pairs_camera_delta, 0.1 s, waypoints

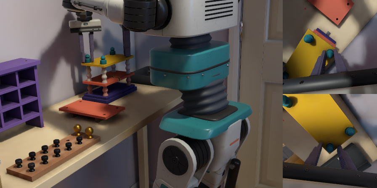R -66 -190 1742, 3 96 29, -15 -29 95, 52. L -231 -152 1636, 4 96 29, -97 11 -23, 26. Base. Camera 510, -4 -96 -29

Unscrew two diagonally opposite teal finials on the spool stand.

R: position x=+0 y=+0 z=+0 rotation rx=+0.0 ry=-0.1 rz=+0.0 grip=-40 | L: position x=+0 y=+1 z=+0 grip=-25 | base forward=+0 left=+0 turn_left=+0.0
